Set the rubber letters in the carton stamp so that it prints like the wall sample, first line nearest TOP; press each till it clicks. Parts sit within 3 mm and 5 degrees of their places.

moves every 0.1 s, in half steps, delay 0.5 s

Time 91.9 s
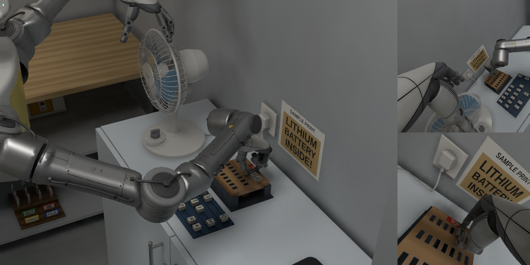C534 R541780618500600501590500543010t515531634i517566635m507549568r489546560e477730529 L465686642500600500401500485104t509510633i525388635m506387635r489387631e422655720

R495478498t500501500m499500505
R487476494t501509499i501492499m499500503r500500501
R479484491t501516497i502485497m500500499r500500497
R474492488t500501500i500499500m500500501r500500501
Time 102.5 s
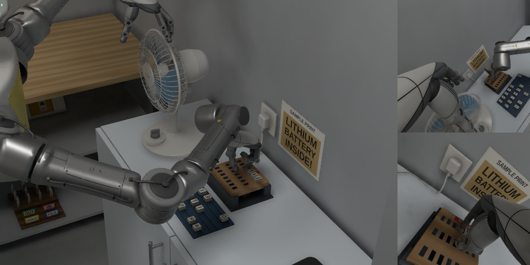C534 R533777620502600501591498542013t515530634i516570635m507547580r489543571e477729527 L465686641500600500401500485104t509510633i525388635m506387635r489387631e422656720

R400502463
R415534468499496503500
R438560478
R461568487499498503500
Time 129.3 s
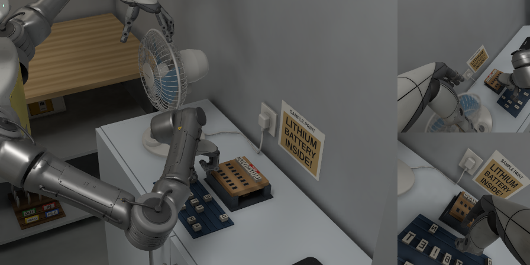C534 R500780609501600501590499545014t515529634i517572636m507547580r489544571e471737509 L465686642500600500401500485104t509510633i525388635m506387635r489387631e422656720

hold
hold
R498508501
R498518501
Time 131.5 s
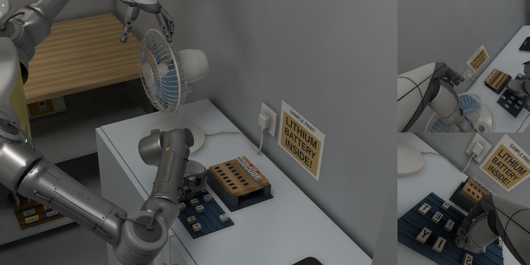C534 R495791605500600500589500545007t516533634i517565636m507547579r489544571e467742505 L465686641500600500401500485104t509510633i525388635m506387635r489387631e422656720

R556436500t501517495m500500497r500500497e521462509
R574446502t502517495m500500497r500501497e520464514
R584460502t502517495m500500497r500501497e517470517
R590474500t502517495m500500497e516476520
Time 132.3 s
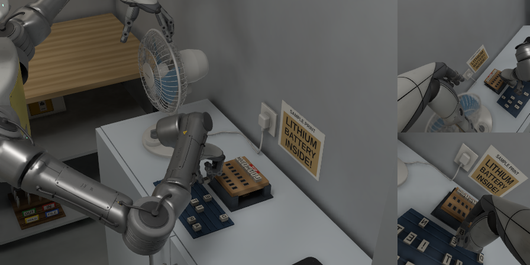C534 R512776605499600500589501545006t516534634i517564636m507548571r489545563e473732508 L465686641500600500401500485104t509510633i525388635m506387635r489387631e422655720

R537514501t502517495
R516510498t502517495
Rt502517495
Rt502517495
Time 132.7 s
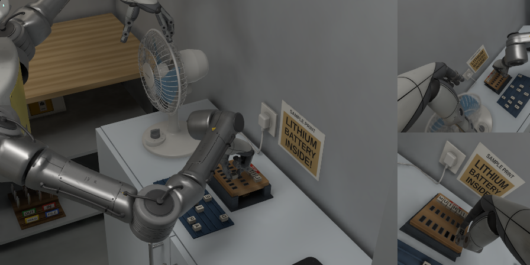C534 R529774606499600500589501545006t516534634i517565636m507548568r489546561e475729512 L465686641500600500401500485104t509510633i525388635m506387635r489387631e422655720

R497500499t502517495
Rt502517495
Rt502517495
R498502501t502517495
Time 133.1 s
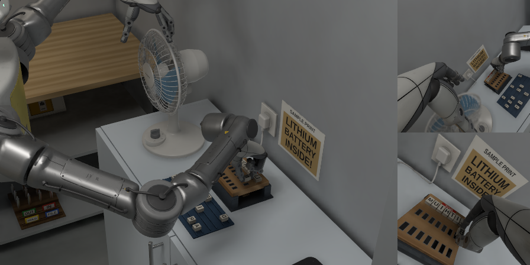C534 R536776606499600500589501545006t516534634i517565636m507549568r489546560e476728515 L465686641500600500401500485104t509510633i525388635m506387635r489387631e422655720

R497510499500502500500t502517495
R497516499t502517495
R497514499t502517495
R497508499t502517494
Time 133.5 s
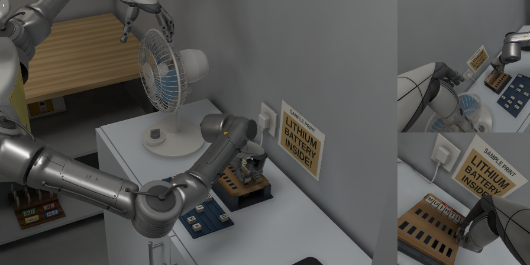C534 R536776606500600500589500545007t516534634i517565636m507549568r489546560e476729515 L465686641500600500401500485104t509510633i525388635m506387635r489387631e422656720

R497504499t502517495
R499504498t502517495
Rt502517495
Rt502517494
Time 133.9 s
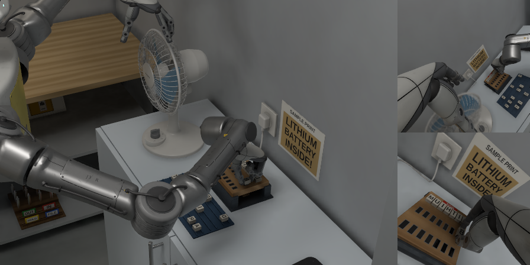C534 R536779606500600500590500544007t516534634i517565636m507549568r489546560e475730515 L465686641500600500401500485104t509510633i525388635m506387635r489387631e422656720

R497502499t502517494
Rt502517494
Rt501509498i501492498
Rt500500501i500499500
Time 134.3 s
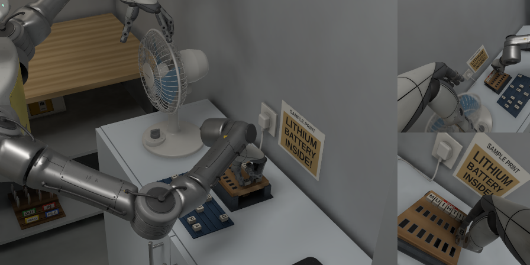C534 R536780606500600500590500544007t516534634i517564636m507549567r489546560e475730516 L465686641500600500401500485104t509510633i525388635m506387635r489387631e422656720

Ri500501500
Rt500500499
Rt500500499i500501499
Rt500499500i500501500
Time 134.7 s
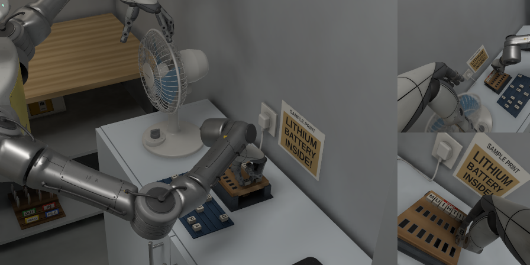C534 R536780606500600500590500544007t516533634i517564636m507549567r489546560e475730515 L465686641500600500401500485104t509510633i525388635m506387635r489387631e422656720

Rt499496500i499506500m500500501r500500501
Rt499495500i499508500m500500502r500498505
Rt499495500i499509500m500498507r500497507
Rt499495500i499509501m500497507r500498507
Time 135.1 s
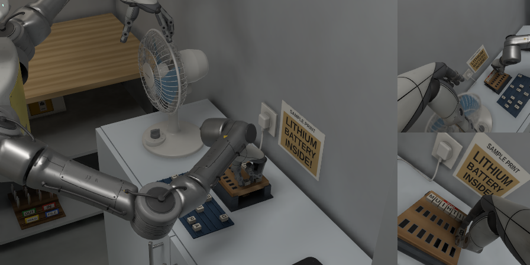C534 R536780606500600500590500544010t515531634i517566635m507549567r489546560e475730516 L465686641500600500401500485104t509510633i525388635m506387635r489387631e422656720

R499496498m500499507r500500505
R499484498i499509501m500501504r500500503
R495476498t500501500i498509501m500501504r500500502
R486478492t500504500i498507501
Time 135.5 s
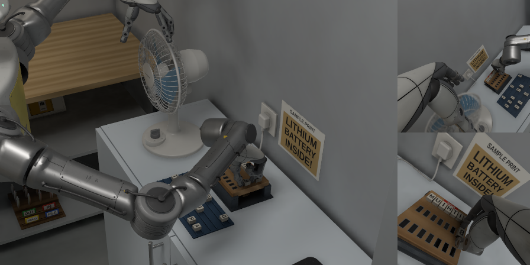C534 R536780606500600500590500544013t515529634i517568634m507549569r489545564e475730516 L465686641500600500401500485104t509510633i525388635m506387635r489387631e422656720

R477486490i499501501
R472494489i500495500m500500501
R479504491i501494500
R490512495e494516502
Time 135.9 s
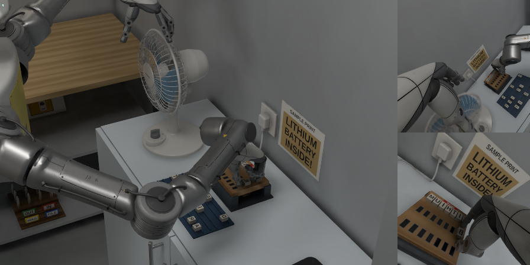C534 R535778606500600500590500544020t514525634i516576635m507547578r489543570e475729515 L465686641500600500401500485104t509510633i525388635m506387635r489387631e422656720

R496516500
R496522500i500497499
R497524499i501497499
hold
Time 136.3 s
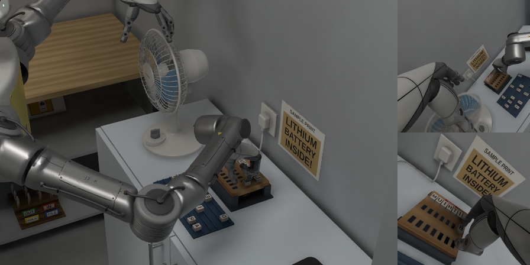C534 R531776604500600500590500544016t515529634i515575636m507547579r489543571e475729512 L465686641500600500401500485104t509510633i525388635m506387635r489387631e422656720

R495522498497500503500i501497500
hold
Ri501497501
R489510493
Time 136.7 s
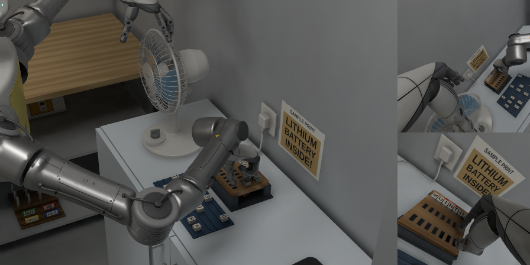C534 R531777604501600501590498544015t515529634i516574635m507547580r489543571e474730511 L465686641500600500401500485104t509510633i525388635m506387635r489387631e422655720

R481492484
R466484466i501495500
R447480445
R433490431i499501500
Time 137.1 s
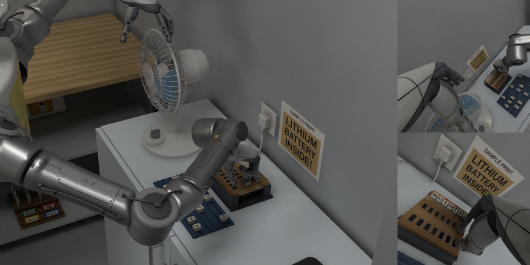C534 R531777604502600501590497544015t515529634i516573635m507547580r489543571e474731511 L465686641500600500401500485104t509510633i525388635m506387635r489387631e422656720

R430506428e465510425
R433518429499498503500e460514428
R436526432
R439532435
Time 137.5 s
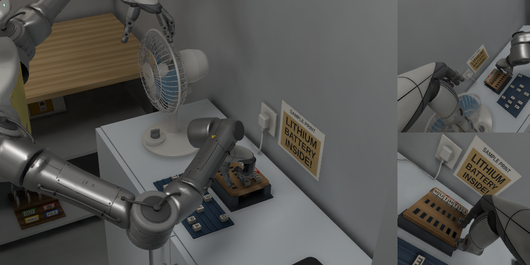C534 R525775597501600500590499544014t515529634i517570636m507547580r489543571e472729503 L466686642499600500401499485104t509510633i525388635m506387635r489387631e422656720

R441538441
R453536454
R469532469501498502500
R483522483
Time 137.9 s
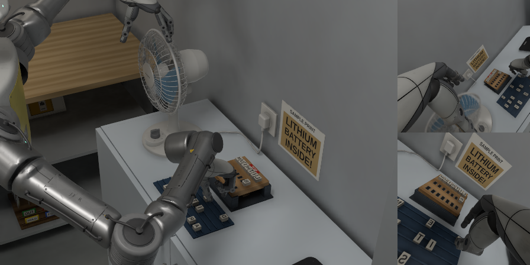C534 R510778582501600500590499544014t515529634i516571636m507547580r489543571e463731486 L465686641500600500401500485104t509510633i525388635m506387635r489387631e422656720

R493510494
hold
hold
hold
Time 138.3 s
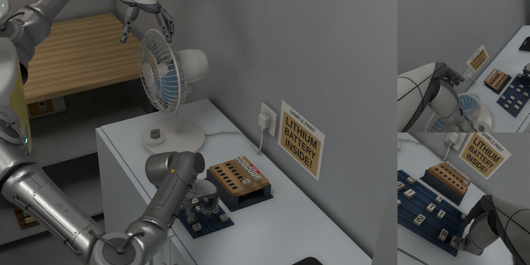C534 R501785573500600500589500545014t515529634i516571636m507547580r489543571e456732477 L465686641500600500401500485104t509510633i525388635m506387635r489387631e422656720

R498508501
R499518503
R498520501
R498514501
hold
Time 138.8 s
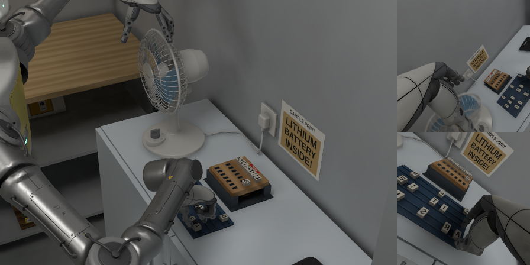C534 R500787571500600500589500545014t515529634i516571636m507547580r489543571e454733475 L465686641500600500401500485104t509510633i525388635m506387635r489387631e422656720

hold
hold
Rt500503500i500495500
Rt501504500i501494500
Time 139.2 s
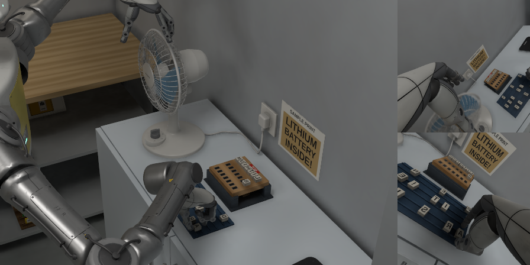C534 R500791572500600500589500545014t515529634i516571636m507547580r489543571e454735476 L465686641500600500401500485104t509510633i525388635m506387635r489387631e422656720

Rt501504500i501493499
Rt501504500i501493499
Rt500502499i500496499
Rt500509497i501491497m500500498r500500498
Rt501516495i502485494m500500496r500500497
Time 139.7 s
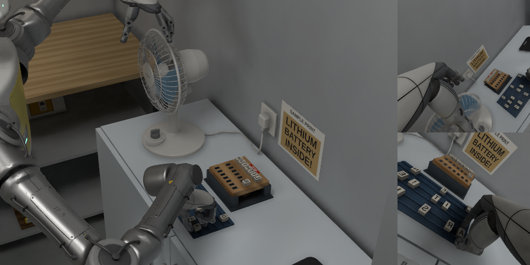C534 R500791572500600500589500545013t515530634i516570636m507547580r489543571e454735476 L465686641500600500401500485104t509510633i525388635m506387635r489387631e422656720

Rt502517495i503484494r500500497
R499488503t501517495m500500497r500500497
R505466509t501517495m500500497r500500497
R517450521t501516495m500500497r500500497
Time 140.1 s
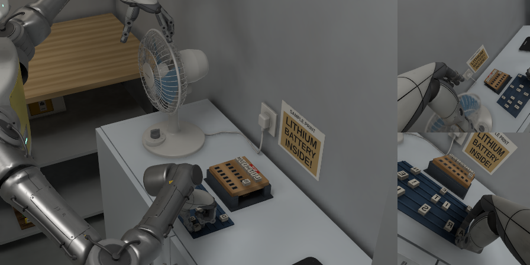C534 R500791572500600500589500545008t515532634i517565636m507547580r489543571e454735476 L465686641500600500401500485104t509510633i525388635m506387635r489387631e422656720

R533444541t501516495m500500497r500501497e538490543
R546448555t501516495m500500497r500501497
R554458563497500499500t501516495m500500497r500501497
R554470565t501516495m500500497
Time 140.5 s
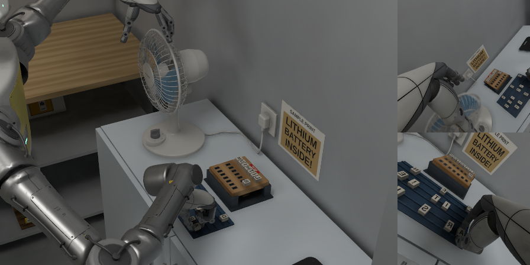C534 R500790572500600500589500545006t516533634i518564635m507547575r489543567e455734476 L465686641500600500401500485104t509510633i525388635m506387635r489387631e422656720

R555476567t501516495m500500497r500501498
R558480568t501516495m500501498
R558486568t502516495r500502499
R557492566t502516495
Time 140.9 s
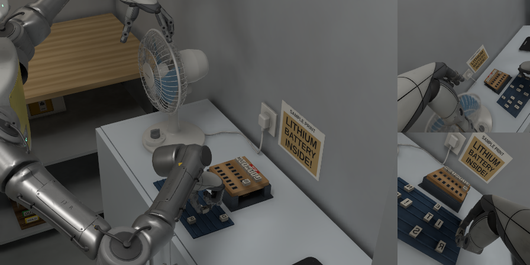C534 R507780580500600500589500545006t516533634i518564635m507548572r489544563e461732483 L465686641500600500401500485104t509510633i525388635m506387635r489387631e422656720

R553498561t502516495e520504576
R542504550t502516495
R531512536t502516495
R516510520t502516495
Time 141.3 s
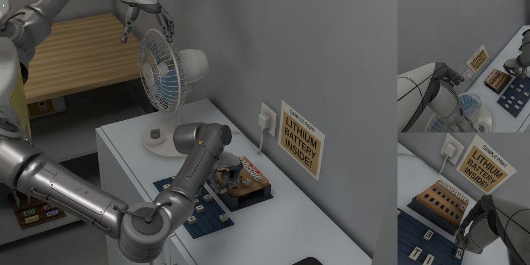C534 R520775594499600499589501545006t516533634i518564635m507548568r489545561e471729499 L465686641500600500401500485104t509510633i525388635m506387635r489387631e422656720

R504506505t502516495
hold
hold
R499498498
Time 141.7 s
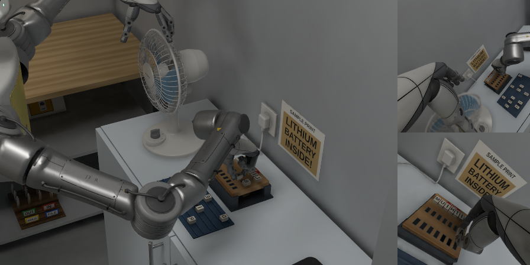C534 R532775608499600499589501545007t516533634i518564635m507548568r489547560e476728517 L465686642500600500401500485104t509510633i525388635m506387635r489387631e422655720

R500502500502502499500
R502510499502506499500
R501516497502508499500
R499514496
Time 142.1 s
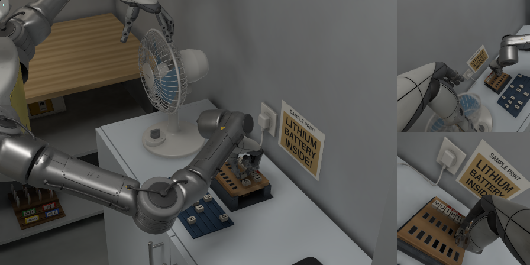C534 R534776610500600499589501545007t516533634i518564635m507548568r489547560e476729518 L465686641500600500401500485104t509510633i525388635m506387635r489387631e422655720

R497508497
R497504499
hold
hold
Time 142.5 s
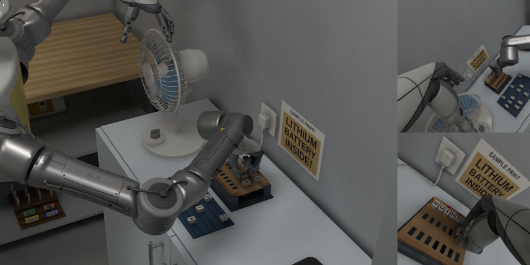C534 R534778610500600500590500543007t516533634i518564635m507549568r489547560e476730519 L465686642500600500401500485104t509510633i525388635m506387635r489387631e422655720

R499500498t501513497i501489497
Rt500504499i500496499
Rt500499500i500501500
hold
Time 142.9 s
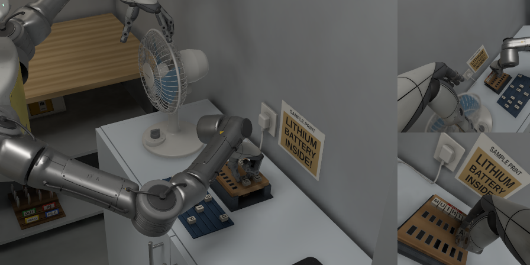C534 R534780610500600500591499542007t516533634i518564635m507548568r489547560e475731518 L465686641500600500401500485104t509510633i525388635m506387635r489387631e422655720

Ri500501500
Rt500499500i500501500
Rt500497500i500503500
Ri500504500
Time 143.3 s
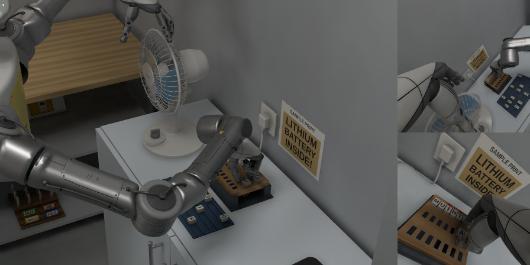C534 R534780610500600501591499542008t516533634i517564635m507548568r489547560e475731518 L465686641500600500401500485104t509510633i525388635m506387635r489387631e422655720

Rt500497500i500504500
R497500499i499504500
R497498499t499497500i499505501
R497488499
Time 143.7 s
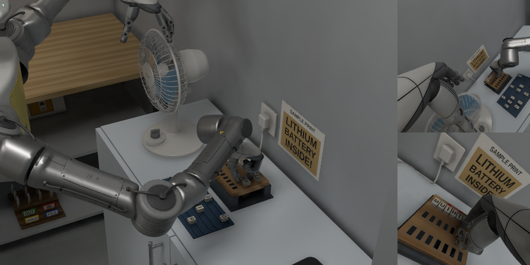C534 R534780610500600501591499542010t515531634i517565635m507549568r489547560e475731519 L465686641500600500401500485104t509510633i525388635m506387635r489387631e422655720

R497478499
R490478495t500501500
R479484491t500503500i500502500m500499503r500499503
R474492488i500501500m500499506r500499505
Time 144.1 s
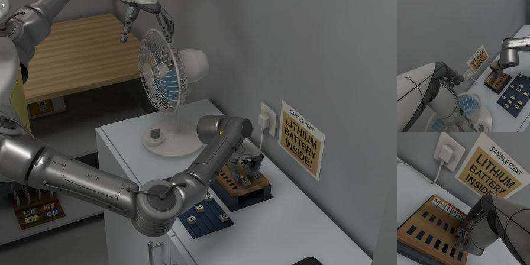C534 R534780610500600500591499542012t515529634i518567634m507549568r489547560e475731518 L465686641500600500401500485104t509510633i525388635m506387635r489387631e422655720

R473500491t500501501m499500506r500499506
R483508496m499501505r500499506
R493514498m500501504r500498505
R497518499i499500500r500498504
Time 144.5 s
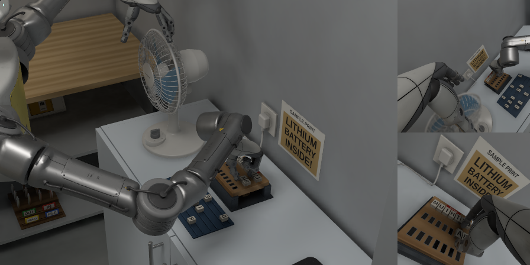C534 R533777609501600500591499541016t515528634i517571635m507548568r489547560e476729517 L465686642500600500401500485104t509510633i525388635m506387635r489387631e422655720

R497524499m500500502
hold
R497522497m500499501
Rm500499501
